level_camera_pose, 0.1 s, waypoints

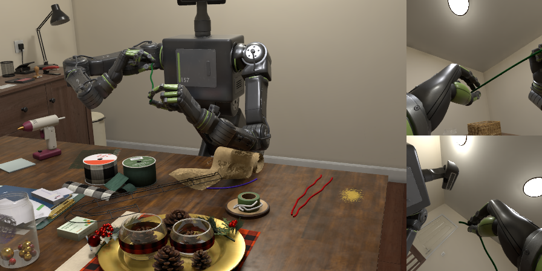R -179 234 1593, 100 0 5, -2 -94 33, 0, tips 15 37 126, 23 51 126, 8 51 127, -10 41 60, -21 40 54. L -152 302 1365, -100 -2 5, 0 96 28, 7, tips 15 -35 124, 24 -58 125, 6 -57 125, -10 -40 66, -21 -39 59. Camera 580, -1 29 96, 100 3 0
R455558648600500505498406533000t500500500i500500500m500500500r500500500l500500500 L462576591400498505500596528007t500500500i500500500m500500500r500500500l500500500

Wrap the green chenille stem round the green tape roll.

R455558648600500505499405532000t501512497i499498499m499494497 L462576591400499505500596527002t500497500i500504500m500504500l500499499
